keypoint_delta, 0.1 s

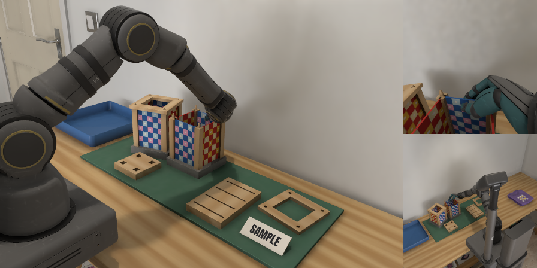R 35 408 1022, -50 64 59, 74 -3 67, 0, tips 13 32 104, 18 44 105, 3 45 105. Base. Camera 559, 1 41 91, 100 -3 0

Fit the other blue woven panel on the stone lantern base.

R500499500496501498503501504t500498500i500502500m500502500 B500500500
